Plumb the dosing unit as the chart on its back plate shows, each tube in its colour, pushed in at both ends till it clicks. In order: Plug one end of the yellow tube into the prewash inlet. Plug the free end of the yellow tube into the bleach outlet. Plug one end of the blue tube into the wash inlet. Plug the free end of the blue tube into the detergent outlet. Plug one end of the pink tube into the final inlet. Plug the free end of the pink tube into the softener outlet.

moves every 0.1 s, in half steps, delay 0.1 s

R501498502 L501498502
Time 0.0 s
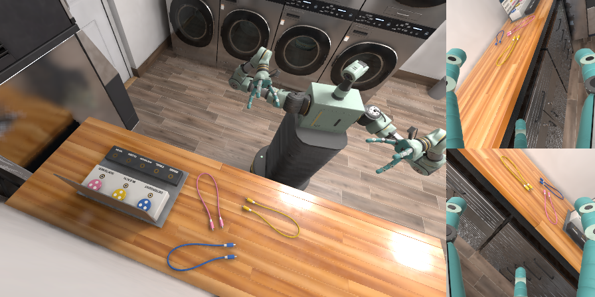C558 R559671422497540408400491499142t500418647i571541647m429541647e539707504 L681671353407528478478503598142t500582647i571459647m429459647e779709368

R501494502 L501494502
R501486502e499488498 L501488502e500490500
R503476503e499478498 L503476503e500478500
R503462503e500464500 L503462503e501466502
R503450503e500452500 L503450503e500454500
R502438504e499440498 L502438504e499442498
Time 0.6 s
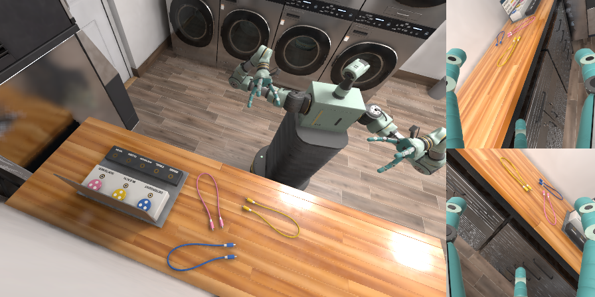C558 R559667422497540408400491499142t500418647i571541647m429541647e538703504 L681667353407528478478503598142t500582647i571459647m429459647e779704368

R501430502e496434495 L501432502e497436497
R501430502e495434493 L501432502e497436497
R503434501e498436496 L503436501e499440498
R503442501e499444498 L503442501e500446500
R503442503e500444500 L503442503e500444500
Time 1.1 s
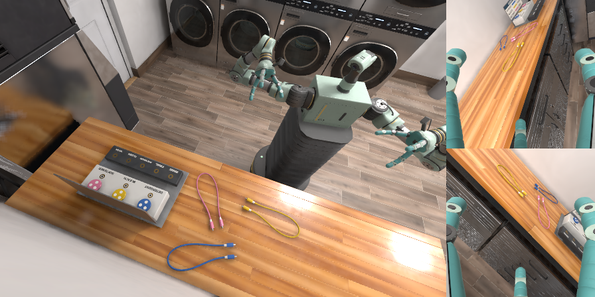C558 R559654422497540408400491499142t500418647i571541647m429541647e538690504 L681654353407528478478503598142t500582647i571459647m429459647e778692367

R502446504e500448500 L502446504e500448500
R502450504e500454500 L502450504e500454500
R501446502e499448498 L501446502e500450500
R503442501e499444498 L501442502e500446500
R503438501e500440500 L501438502e500442500
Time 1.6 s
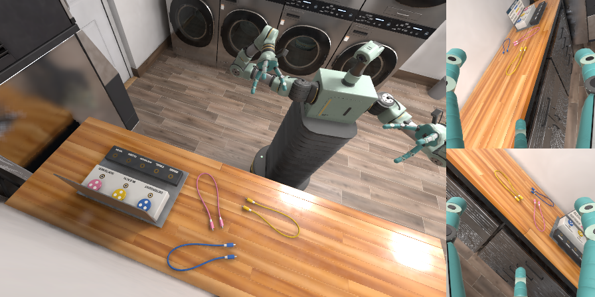C558 R559645422497540408400491499142t500418647i571541647m429541647e538681504 L681645353407528478478503598142t500582647i571459647m429459647e778684367

R503436503e500438500 L503436503e500440500
R502434504e499436498 L503436503e500438500
R502440504e500442500 L503440503e500444500
R502442504e499444498 L502442504e500446500
R503442503e500444500 L501442502e500444500
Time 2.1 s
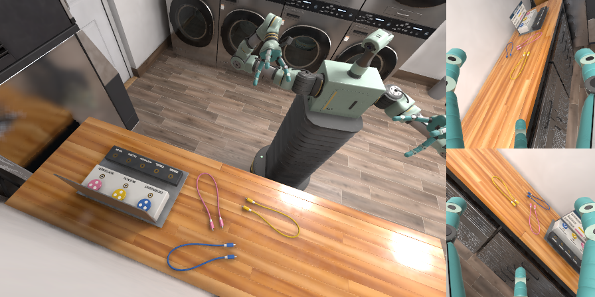C558 R559631422497540408400491499142t500418647i571541647m429541647e538667504 L681631353407528478478503598142t500582647i571459647m429459647e778669367

R503440501e499440498 L501440502e500442500
R503442501e500442500 L503442501e500444500
R501446502e500448500 L503446503e500450500
R502454504e503458503 L503456503e502458504
R502466504e503468503 L502468504e503468503
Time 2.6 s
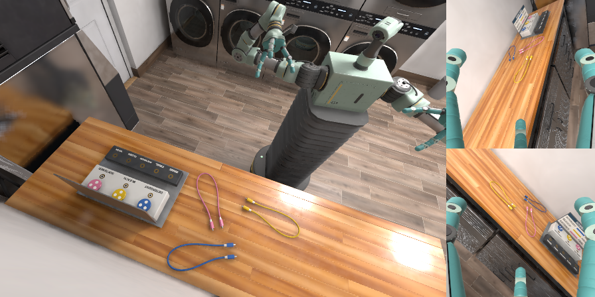C558 R559620422497540408400491499142t500418647i571541647m429541647e538656504 L681620353407528478478503598142t500582647i571459647m429459647e778658367

hold
hold
hold
hold
hold
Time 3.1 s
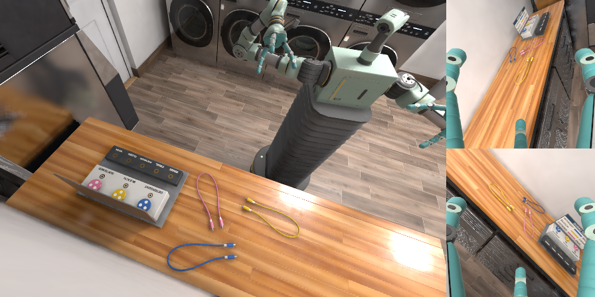C558 R559618422497540408400491499142t500418647i571541647m429541647e539654504 L681618353407528478478503598142t500582647i571459647m429459647e779656368

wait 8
L503496503
hold
hold
B501498500
B502493498
B504486496
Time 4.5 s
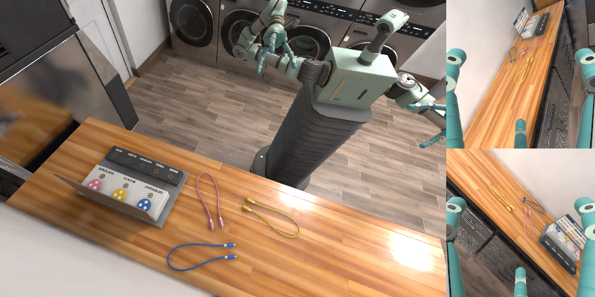C558 R559617422497540408400490499142t500418647i571541647m429541647e537654504 L681617353407528478478503598142t500582647i571459647m429459647e778656367

B507477494
B510469493
B512462491
B514456489
B515450487
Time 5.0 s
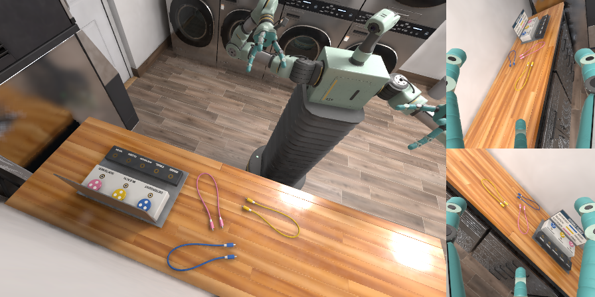C558 R542617423494540408400490502142t500418647i571541647m429541647e521654506 L663617350406528481481503598142t500582647i571459647m429459647e757656361

B517446486
B518442485
B519438485
B519435484
B520434484
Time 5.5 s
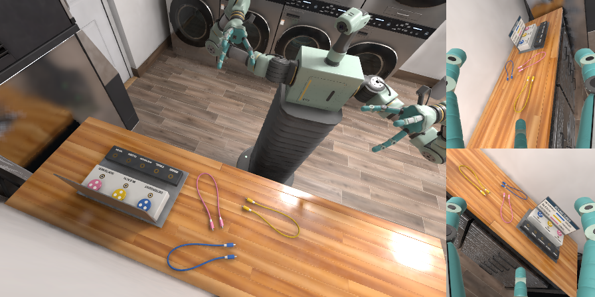C558 R510617425490540409401490507142t500418647i571541647m429541647e492654509 L626617347405528486486503599142t500582647i571459647m429459647e720656353

B520434483
B520434483
B520436484
B519439485
B518443486
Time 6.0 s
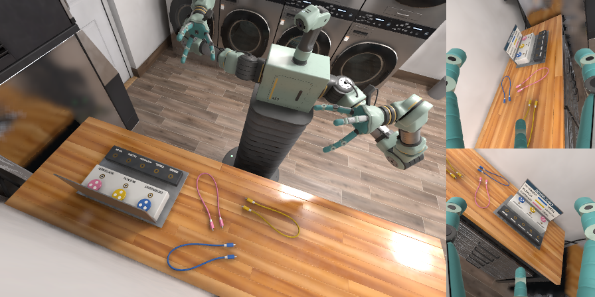C558 R471618430484540410401491513142t500418647i571541647m429541647e460654515 L583617345405529491492503600142t500582647i571459647m429459647e678656345

B516447486
B515452488
B513457489
B511464491
B509471493
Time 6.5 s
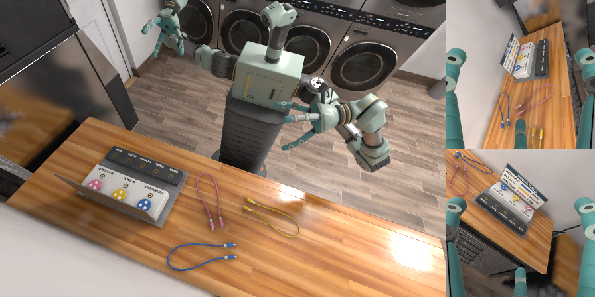C558 R446618435481540410402491517142t500418647i571541647m429541647e441654519 L553617345404529495496503600142t500582647i571459647m429459647e653656342

B507479495
B504487497
hold
hold
hold
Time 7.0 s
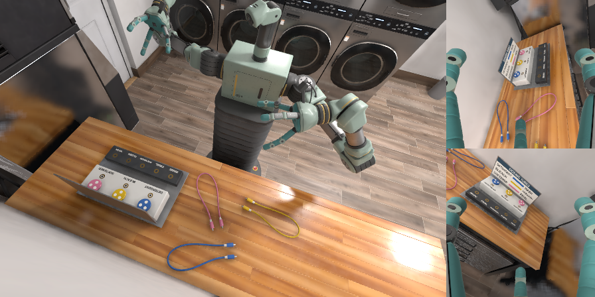C558 R435618437479540411402491519142t500418647i571541647m429541647e431653522 L541617346404529497498503600142t500582647i571459647m429459647e641656341

hold
hold
hold
R501510488501504482500t500508500i493496500m507496500 L511514486509498490500t500492500i493504500m507504500
R508520473501510462500t500512500i490494500m510494500 L534534468517494479500t500488500i489506500m511506500
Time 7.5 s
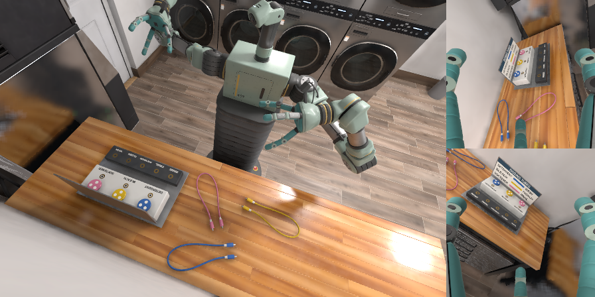C558 R436617437479540411402491519142t500418647i571541647m429541647e432654522 L542617346404528497498503600142t500582647i571459647m429459647e641656341

R516536451502518436500t500511500i490494500m510494500 L557560442528488466500t500489500i490506500m510506500
R520548436503524418500t500508499i491495499m509495499 L573580422537482455500t500491500i491505500m509505500
R520556426506528405500t500506500i491495500m509495500 L580592410542478446500t500494500i490506500m510506500
R516560423509532402500t500505500i491495500m509495500e464492457 L581596405543474444500t500495500i490506500m510506500
R514560424511536401500t500506500i490494500m510494500 L581596407540470443500t500495500i491505500m509505500
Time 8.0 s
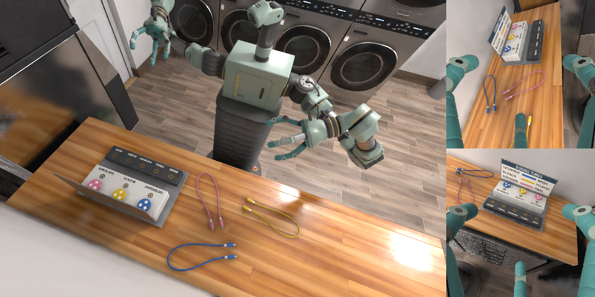C558 R438626426489550414413536532112t500434647i555532647m445532647e427652516 L554632332416554497486483598112t500566647i554469647m446469647e649651345

R514560424514538402500t500507500i490494500m510494500 L580598408538468442500t500493500i490506500m510506500
R517562425516540403500t500508500i490494500m510494500 L580598408534464443500t500492500i490506500m510506500
R517562425519542404500t500508500i490494500m510494500 L581598407531462442500t500492499i490506499m510506499
R516562423521544405500t500508500i490494500m510494500 L581598407527458442500t500492499i490506494m510506494
R516560423524546406500t500508500i490494500m510494500 L581600407524456441500t500491500i490506490m510506490
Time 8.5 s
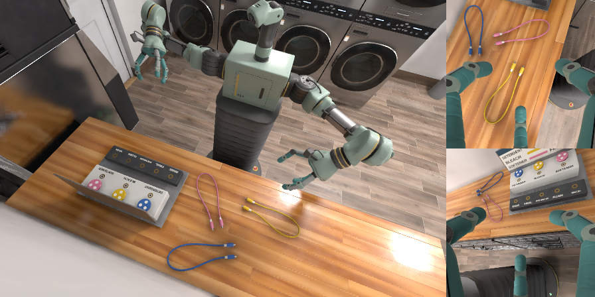C558 R441640410505561421465575556083t500445647i540523647m460523647e420648507 L570653313444583498455471584082t500555646i540477646m460477646e650644346

R516560423527546407500t500509500i489494500m511494500 L579600406522454440500t500491500i489506487m511506487
R516560423531548407500t500511500i489494500m511494500 L579600406518454442500t500488495i490506491m510506491
R516562423535548410500t500512500i489494500m511494500 L577600407514454442500t500488491i490506495m510506495
R514560424536550414500t500512500i490494500m510494500 L575602412510454443500t500488489i491505499m509505499
R515556430536546423500t500512500i495497500m505497500 L562604429506462454500t500488491i495503500m505503500
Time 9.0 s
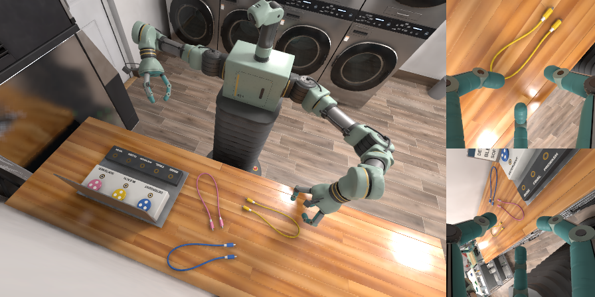C558 R445652394523568430533562571049t500461647i525514647m475514647e414645494 L587675293481598500422485561046t500538640i524487633m476487633e642639341

R514550437533542431500t500513500i496497500m504497500 L547604449502472466500t500491495i497502500m503502500
R512540449530534443500i499499500m502499500 L527596473t500493498e479548487
R511532460524528455500t500509496i485492493m515492493 L515580489498494490500t500495499e487548490
R507520477516518471500t500503500i499500500m501500500 L506552499t500495500e493536494
Rt500509497i490494495m510494495 L503526501t500501499i496502498m504502498e494522496
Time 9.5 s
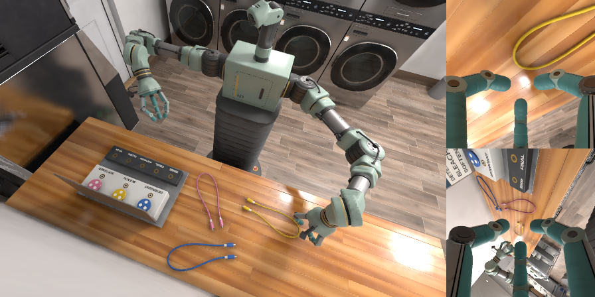C558 R447662383536569437571524567021t500477645i514508644m486508644e410645484 L595694284500600501412500548031t500525633i520489633m481489633e638646339

Rt500516494i484491490m516491490 Lt500498500i499500500m501500500
R503498501t500500501i501501501m498501501
Rt500493503i510506505m489506505 Lm498499501
Li501499500
L501498502
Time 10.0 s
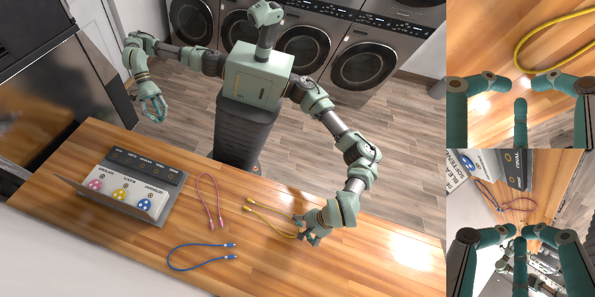C558 R447663382537569438573520565020t500480646i514508645m485508645e410645483 L595696284501600500412500548028t500523633i518489633m481489633e638647339

hold
R504494505m499501500 L502496505
hold
hold
hold
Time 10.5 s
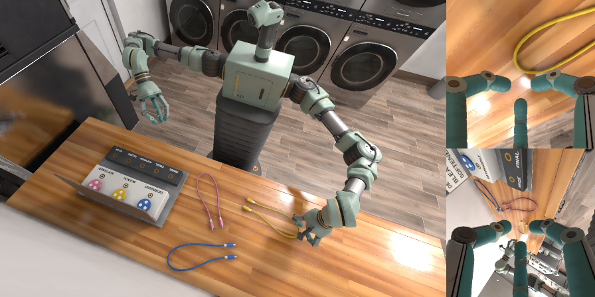C558 R448663382537569438573520565028t500478646i519511647m481511646e410645483 L595696285500600500412500548028t500522633i519489632m481489633e638647339

hold
hold
L502514499
L504532498500502500500
L503558497500504500500
L504574494501504502500
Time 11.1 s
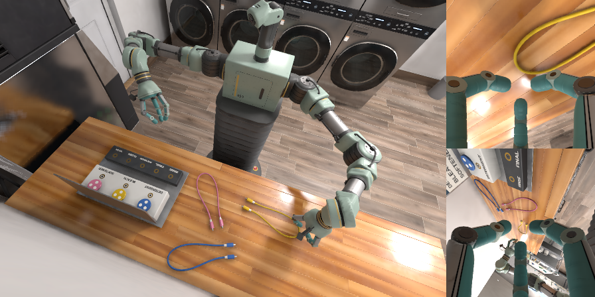C558 R448663382537569438573520565028t500478646i519511647m481511646e410645483 L595699284501600500413500549028t500522633i519489632m481489633e638650339

L502580495501504502500
L503576497
L502564499498502501500
L503550501
L503530501
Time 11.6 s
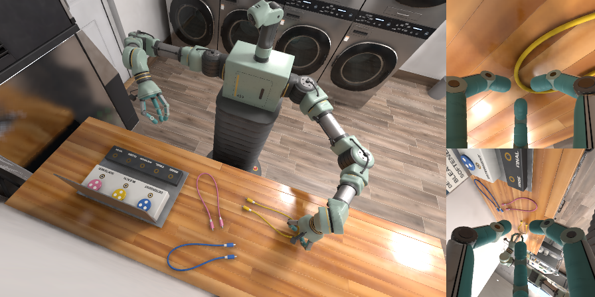C558 R448663382537569438573520565028t500478646i519511647m481511646e410645483 L595714283500600500414500550028t500522633i519489632m481489633e637658339

L503514503
hold
L502500504
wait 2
L501500502t500495500i496503500m505503500
hold
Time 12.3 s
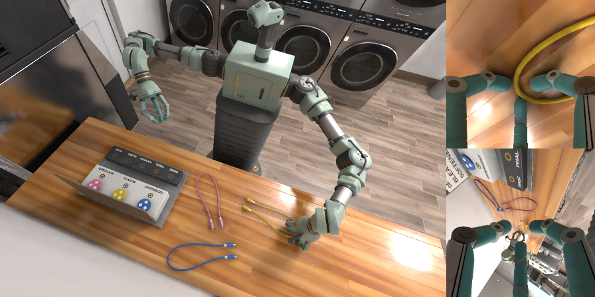C558 R448663382537569438573520565028t500478646i519511647m481511646e410645483 L595717283500600500414500551028t500522633i519489632m481489633e638659340

L501488502t500495500i496503500
L501470502t500496500i496502500m505503500
L494432507498498501500t500496500i496502500m505503500
L486396513496496502500t500496500i496502500m505503500
L474370520495492502500t500496500i496503500m505503500
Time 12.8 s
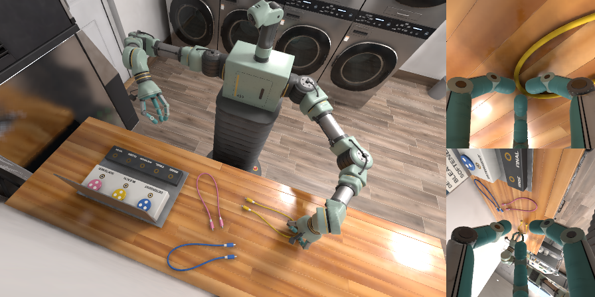C558 R448663382537569438573520565028t500478646i519511647m481511646e410645483 L594712283500600499414500550013t500515633i513493633m488493633e638655339

L464362527493490503500t500495500i496503500m505503500
L456362530492488506500t500495500i496503500m505503500e489438494
L453366532490488507500t500495500i495502500m505503500e488442497
L447368534490486507500t500495500i495502500e481444495
L443374538488484507500t500498499i498501499m503502498
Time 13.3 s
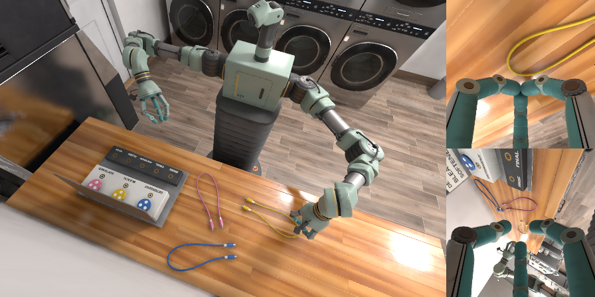C558 R448662382537569438573520565028t500478646i519511647m481511646e410645483 L587688287497600494411500545001t500509633i508496633m494497634e638644339

L432380545486482508500t500496497i496502497m505503496
L426386550485480511500i495503496m506503496
L416396557483478512500
L410404559484474514500
L403412563483474516500
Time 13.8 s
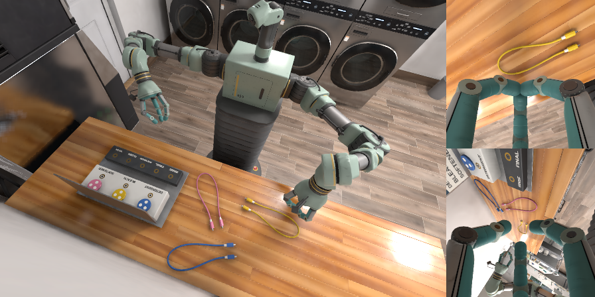C558 R448663382537569438573520565028t500478646i519511647m481511646e410645483 L571662297492598482405498531000t500508633i507496633m495496634e632631338

L404420564483474516500e444456492
L410428559483476516500i496502497m505503496e448452497
L421438553485480515500t500497498e452452500
L438452543488484512500e458466499
L455464533491488510500m504502496
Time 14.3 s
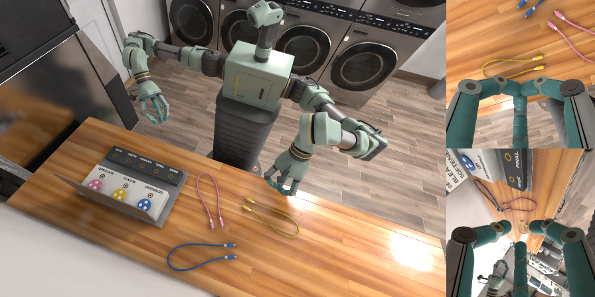C558 R447663382537569438573520565028t500478646i519511647m481511646e410645483 L552647308486594469402490516000t500508633i507496633m495497634e622622337

L474476520
hold
hold
Lt500498498
hold
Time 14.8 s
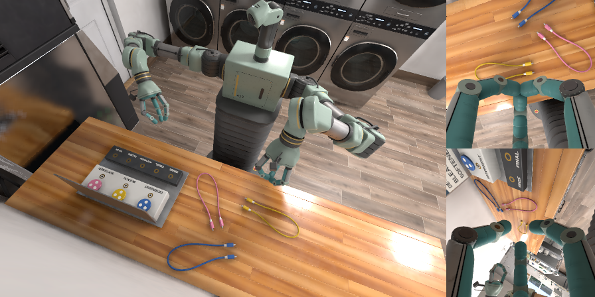C558 R448663382537569438573520565028t500478646i519511647m481511646e410645483 L547643311484593466402487512000t500508633i507496633m494496633e619621337

Lm504502497
hold
hold
L505498502
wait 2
L499498512501498502500
L489500525500496504500
L475500542501494506500
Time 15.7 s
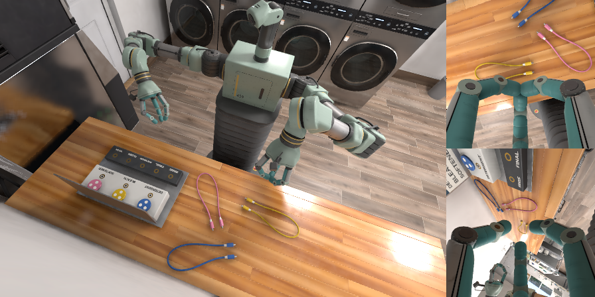C558 R448663382537569438573520565028t500478646i519511647m481511646e410645483 L547643311484593466402487512000t500508633i507496633m494496633e619621337

L464500557501492508500i497502497e474496496
L452500574503488512500e461494495
L441500589504486514500
L427500607505484517500i497502498
L417502618506482519500e414494494
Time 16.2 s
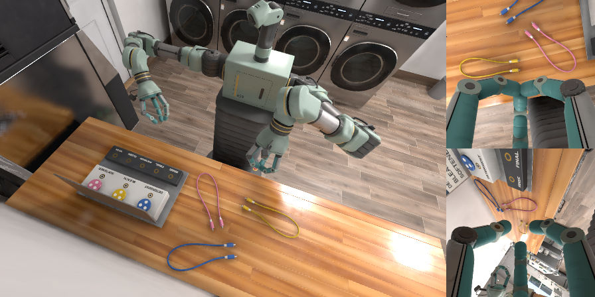C558 R448663382537569438573520565028t500478646i519511647m481511646e410645483 L538644324480592466402480504000t500508633i507496633m494496633e611620336

L406502625507482521500
L402502624507480521500m504501497
L397502622508480523500e380490510
L392504618508478523500t500498498
L387502611509478525500
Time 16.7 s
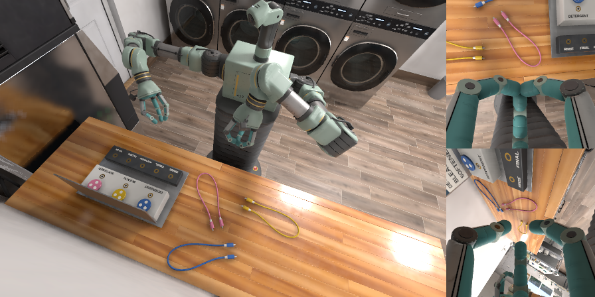C558 R447663382537569438573520565028t500478646i519511647m481511646e410645483 L518645349472590467406467490000t500508633i507496633m495496633e588618337

L380504604511478524500e369494534
L374504595511480524500
L368504587511480524500
L365504580511480524500e378500556
L364506573511478524500e389498560
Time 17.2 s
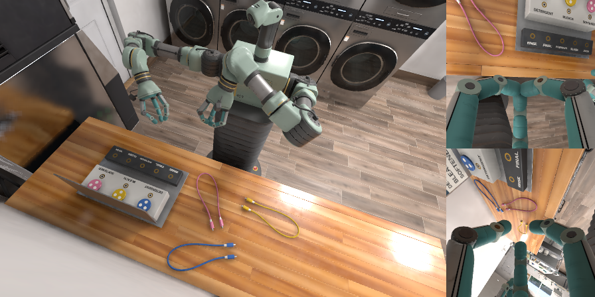C558 R447663382537569438573520565028t500478646i519511647m481511646e410645483 L492646368462587468415454474000t500508632i507496633m495496633e562617346

L371512564511480524500e405490562
R503498501501500502500 L383518556512482521500e420490557
R492508501502492505500 L399526544510486517500e436498548
R478522501503480512500 L415534535509488516500e446504541
R461540500505466517500 L432538528506492513500e455510533
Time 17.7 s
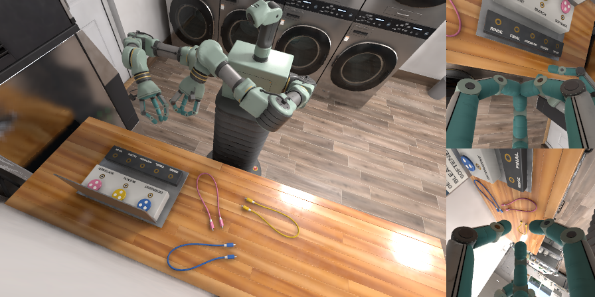C558 R447663382537570439572520567028t500478646i519511647m481511646e410645482 L466649380455584469426445460000t500508632i507496633m495496633e546615357

R446554502506454524500 L447540523505494511500
R437562502507446525500 L462538519
R435566502505442526500 L474538516502498504500e473522514
R433566501503440523500 L481532513e480508515
R435566502504438520500 L484524514e483502516
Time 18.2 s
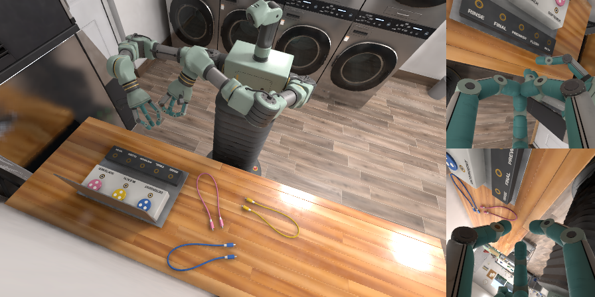C558 R435675382543578455542526587028t500478646i519511647m481511646e409647476 L456658384452582469431443456000t500508632i507496633m495496633e540618361

R440560503503442516500 L486512513
R446554502501448513500 L486506513
R455544502500456509500 L487502510
R466536502501466506500 L491500509
R479522503500478504500
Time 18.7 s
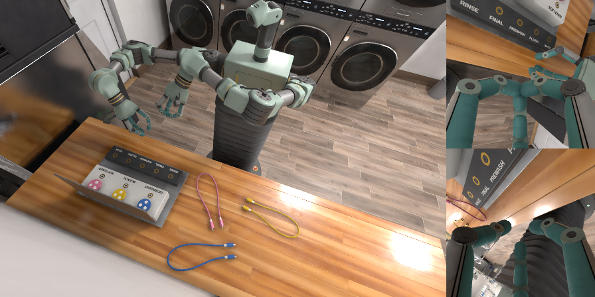C558 R424687383549583472508527596028t500478646i519511647m481511646e407648468 L453661386452582469431443456000t500508632i507496633m495496633e538618363

hold
hold
hold
Lm503501498
hold
L515500494499502498500t500500499i499501498m501500498
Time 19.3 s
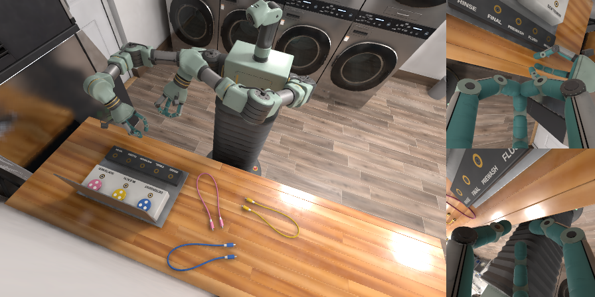C558 R421690383550584477498527596028t500478646i519511647m481511646e407649465 L452661386452582469431443456000t500508632i507496633m494496633e537618364

L538504477498506495500t500507500i505498499m495497499
L570508451497512488500t500514500i511494500m488492500
L602512429497518484500t500514501i513493501m486491501
L625516412496522480500i509494501m489494500
L635520405497526477500
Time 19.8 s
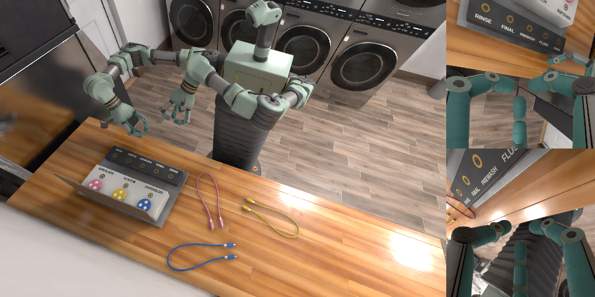C558 R421690383550584477499527596028t500478646i519511647m481511646e407649465 L465663377455585471423447463028t500522633i519490633m482488633e549617353

L639520404497526477500m498500500
L637520404497526477500
L637520404497526477500t500499500e635518438
L637520404499528478500m501501500
L639522404499528478500i499500500
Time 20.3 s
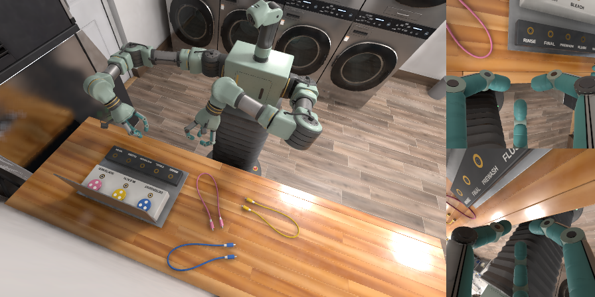C558 R421690383550584477499527596028t500478646i519511647m481511646e407649465 L490667359463590476412458478031t500523633i520489633m480488633e571619341

L639520404499528478500
L639520404499528478500
L639520404500528480500
L638520402500528480500
L638520402500528480500
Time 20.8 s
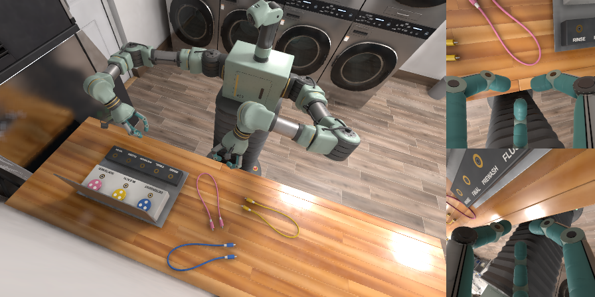C558 R421690383550584477499527596028t500478646i519511647m481511646e407649466 L520673337473595483404472498029t500522633i519489633m481489633e605623335

L638520402502528479500
L639520404503530481500
L639520404503530481500
L637520404503530483500
L636520403503530483500
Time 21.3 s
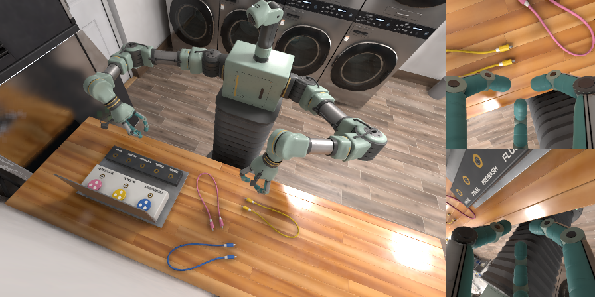C558 R421690383550584477499527596028t500478646i519511647m481511646e407649466 L548677317483598489403485518029t500522633i519489633m481489633e627624338

L636520403503530483500
L638522402503530483500
L639522404505530482500
L639522404505530482500
L639522404506532484500
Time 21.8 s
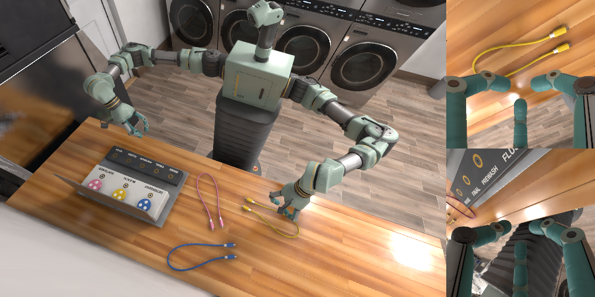C558 R421690383550584477499527596028t500478646i519511647m481511646e407649466 L575682297493600496407495537029t500522633i519489633m481489633e636625342

L626532414505528487500
L603550431504524489500
L571568453503516492500
L539574474
L517564490
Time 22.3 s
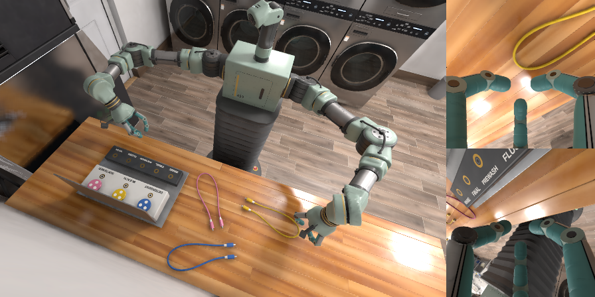C558 R421690383549584477499527596028t500478646i519511647m481511646e407649466 L594691284499600500413499550029t500522633i519489633m481489633e637628341

L504540500499502498500
hold
hold
L502498504
hold
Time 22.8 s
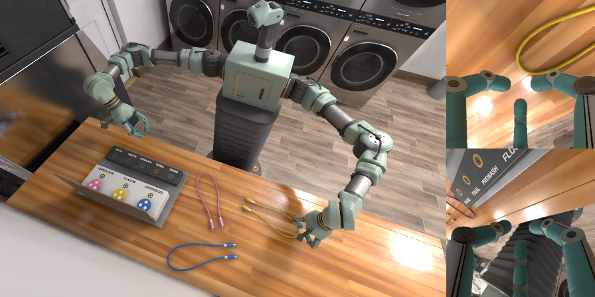C558 R421690383549584477499527596028t500478646i519511647m481511646e407649466 L595698283500600500414500551029t500522633i519489633m481489633e637632340

L503500501
L503514501
L503532501
L502556504
L503572503
L503578503
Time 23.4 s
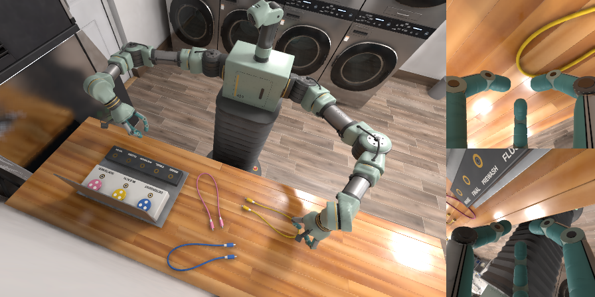C558 R421690383550584477499527596028t500478646i519511647m481511646e407649466 L595704283500600500414500551029t500522633i519489633m481489633e637636339

L503574503
L503562501
L501548502
L501530502
hold
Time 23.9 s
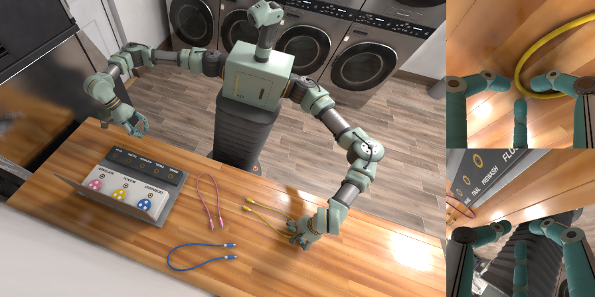C558 R421690383549584477499527596028t500478646i519511647m481511646e407649466 L595717283500600500414500551029t500522633i519489633m481489633e636643339

hold
hold
hold
Lt500497500i497502500m503502500
Lt500496500i496503500
Lm504502501
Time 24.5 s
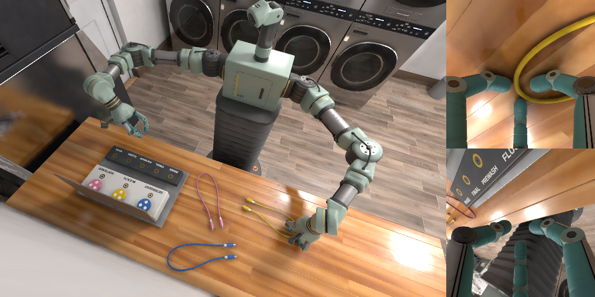C558 R421690383550584477499527596028t500478646i519511647m481511646e407649465 L595718283500600500414500551026t500521632i518489632m482489632e636643339

Lt500497501i497502501m503502501
Lt500497501i497502501m503502501
Lt500497501i496502501m503502501
Lt500497500i496502500m504502500
Lt500496500i496502500m504502500
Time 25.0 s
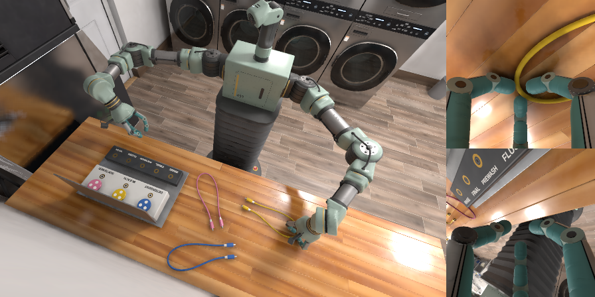C558 R421690383550584477499527596028t500478646i519511647m481511646e407649465 L595718283500600500414500551015t500515632i513492632m486492632e636643338

Li496502500m504502500
Lt500496501i496502501m504502501
Lt500496501i496502501m503502501
Li496502501m504502501
Lt500495500i495503500m504503500
